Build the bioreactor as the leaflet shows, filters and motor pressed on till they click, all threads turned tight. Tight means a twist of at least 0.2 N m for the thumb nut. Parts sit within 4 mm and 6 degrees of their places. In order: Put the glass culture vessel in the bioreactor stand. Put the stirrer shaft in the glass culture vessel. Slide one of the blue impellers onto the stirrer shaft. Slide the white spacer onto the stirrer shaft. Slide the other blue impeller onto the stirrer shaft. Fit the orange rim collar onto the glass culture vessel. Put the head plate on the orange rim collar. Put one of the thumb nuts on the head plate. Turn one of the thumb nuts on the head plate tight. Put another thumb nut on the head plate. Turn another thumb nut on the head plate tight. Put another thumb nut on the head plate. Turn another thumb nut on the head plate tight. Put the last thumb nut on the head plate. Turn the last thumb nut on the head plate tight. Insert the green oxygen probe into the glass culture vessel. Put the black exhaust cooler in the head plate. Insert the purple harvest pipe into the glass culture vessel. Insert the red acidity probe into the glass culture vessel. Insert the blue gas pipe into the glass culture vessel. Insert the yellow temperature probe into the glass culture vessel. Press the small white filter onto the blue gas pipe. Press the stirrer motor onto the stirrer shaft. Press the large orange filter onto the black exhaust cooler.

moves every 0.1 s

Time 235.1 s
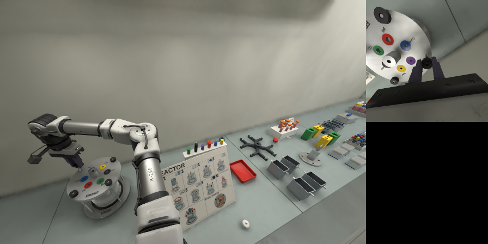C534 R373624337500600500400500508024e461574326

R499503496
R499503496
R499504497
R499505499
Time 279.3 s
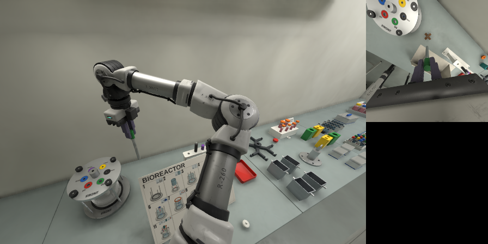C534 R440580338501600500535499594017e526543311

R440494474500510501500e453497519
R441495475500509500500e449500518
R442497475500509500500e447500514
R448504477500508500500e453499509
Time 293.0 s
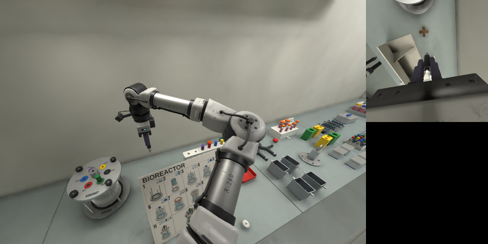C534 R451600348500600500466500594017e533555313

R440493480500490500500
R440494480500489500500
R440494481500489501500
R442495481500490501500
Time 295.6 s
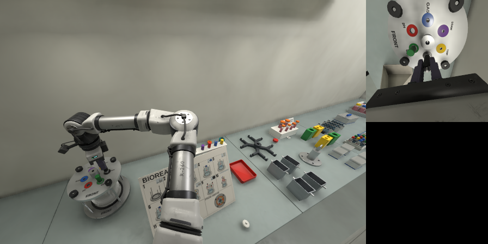C534 R405621333498600499442500581017e495563328

R500509500
R500505500
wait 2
R500500500
hold
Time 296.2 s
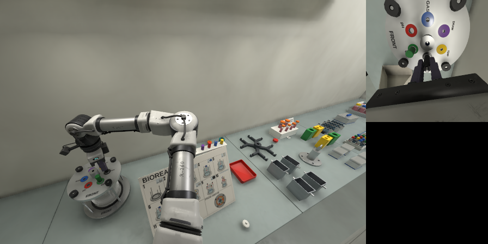C534 R405623334498600499442500581017e495564328

hold
hold
R500500500500500500510
hold
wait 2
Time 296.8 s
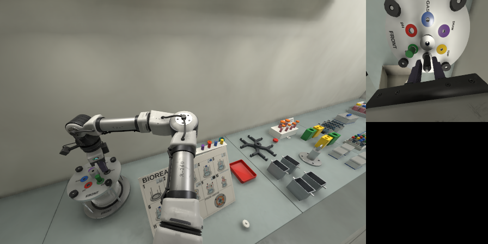C534 R405623334498600499442500581027e496564328

hold
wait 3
R500497500
R500496500
R500497500
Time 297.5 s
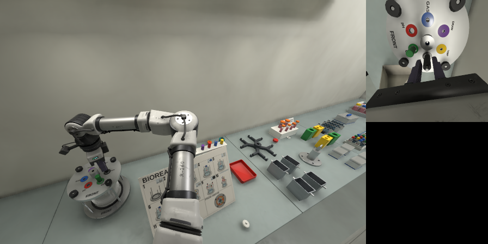C534 R405622334498600499442500581027e495563328

hold
hold
R500495500
R501487500500500500505
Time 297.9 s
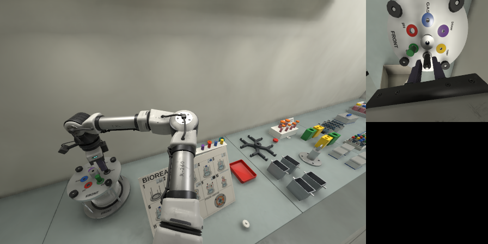C534 R405620333498600499442500581027e496563328

R507474503500501500500
R515466506500502500500
R529471510500505500500
R543482515500507500500
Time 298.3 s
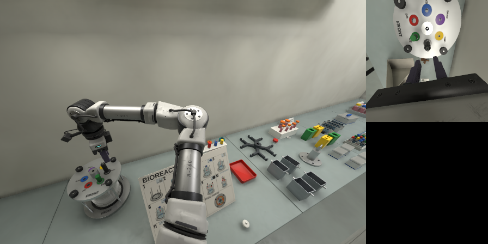C534 R414608337498600499446500584032e502557326

R554490519500508500500
R559495520500509499500
R561496520500510499500
R561496521500510499500
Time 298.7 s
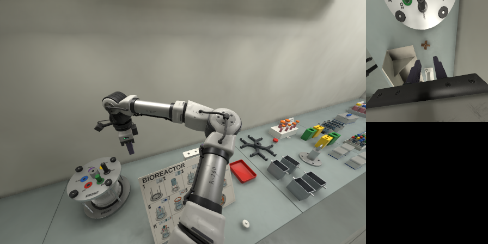C534 R440606345499600500458499591032e523556319

R561496521500510500500
R561496521500510500500
R561497521500510499500
R561497521500510499500
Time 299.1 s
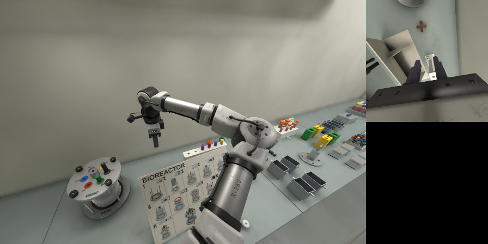C534 R466604354499600500472499596032e541558309

R561496521500509499500
R561496521500509499500
R561496521500510499500
R561497521500510499500
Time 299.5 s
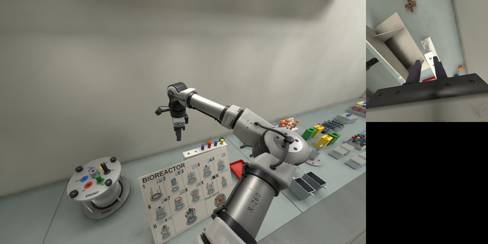C534 R493602363499600500486500599032e553559299

R561497521500510499500
R559498521500509499500
R553504518500508499500
R544513515500507500500
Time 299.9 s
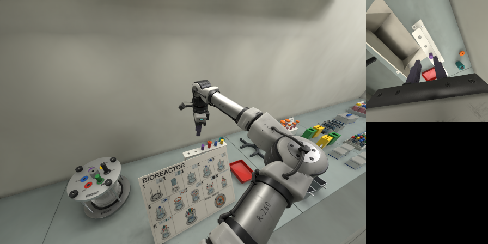C534 R517603371500600500499500600032e558561293

R530524510500505500500
R516531506
R506527503501501499500
R501518500
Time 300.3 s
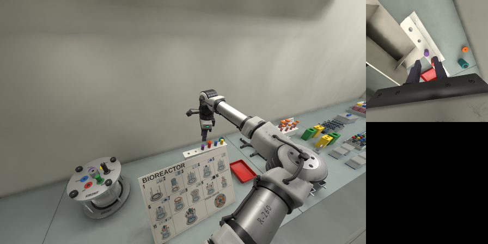C534 R524614373500600500503500600032e560566292

R500509500
R500504500
hold
R499501499
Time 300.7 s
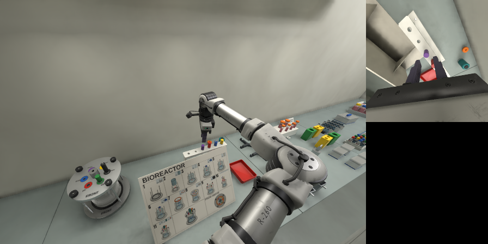C534 R524616373500600500503500600032e561568292

hold
R500500500
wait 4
R500501500
R500502500
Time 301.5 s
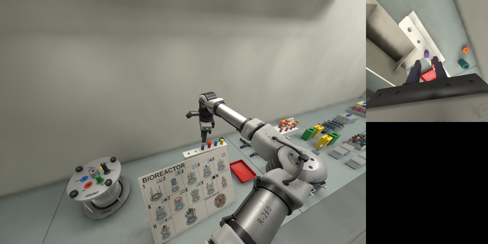C534 R524616373500600500503500600032e561568292

R500502500
hold
hold
R500505500
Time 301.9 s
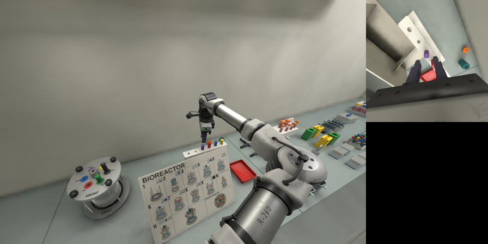C534 R524617373500600500503500600032e561568292

R500510499
R501517499
R501521499
R500524500
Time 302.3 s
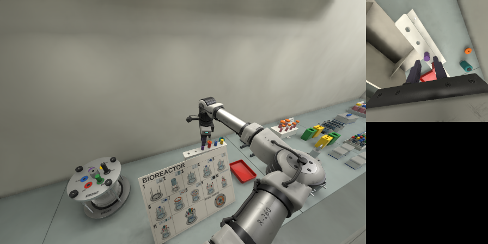C534 R524623373500600500503500600032e562571292

R500523500
R500518500
R500512499
R499506500
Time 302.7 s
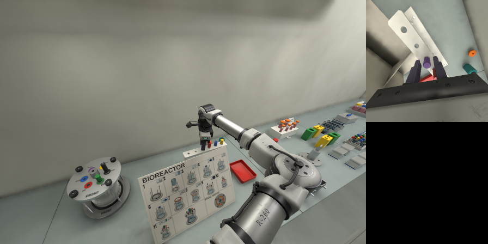C534 R524631373500600500503500600032e562575292

hold
hold
R500500500499500500468
hold
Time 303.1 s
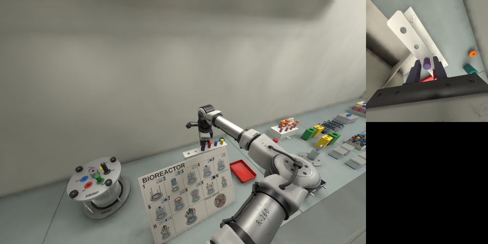C534 R524632373500600500503500600032e562575292

hold
hold
hold
hold
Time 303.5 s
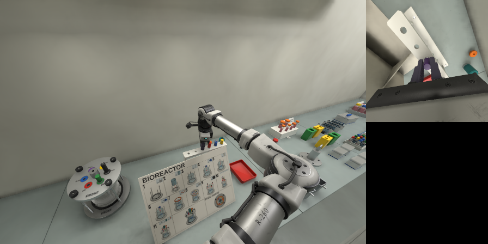C534 R524632373500600499503501600016e562575292

hold
hold
R501492500
R501483500
R500468500
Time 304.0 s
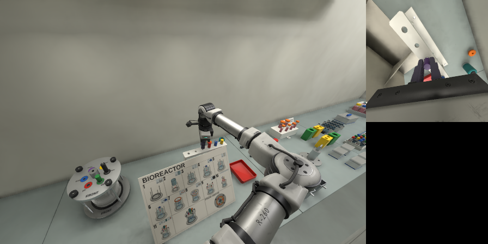C534 R524628373500600500503500600016e562573292

R500454500
R501443501
R501438501
R501437501
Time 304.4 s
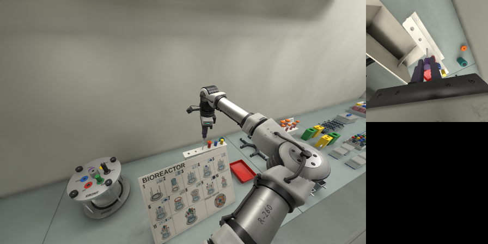C534 R524605373500600500503500600016e559562292

R498439500
R488448497500502500500
R475459494500503500500
R460475490500505499500
